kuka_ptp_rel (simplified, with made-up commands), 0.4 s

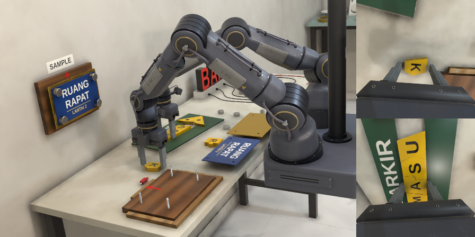R joints -39 73 -33 55 14 65 118, 584 44 28, 0 -1 -100, -99 17 0, 54. L joints 10 40 5 94 -31 48 -77, 502 267 23, 0 0 -100, -100 4 0, 71. Torso joints 473. Base. Camera -345 1438 682, 50 -80 -34, -86 -49 -11

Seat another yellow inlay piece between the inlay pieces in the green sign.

R: PTP_REL {A1 -0.11, A2 -0.12, A3 -0.01, A4 0.10, A5 -0.02, A6 0.05, A7 0.05}
R: GRIP(44.5)
L: PTP_REL {A1 0.05, A2 0.31, A3 -0.07, A4 -0.05, A5 -0.10, A6 -0.26, A7 0.05}
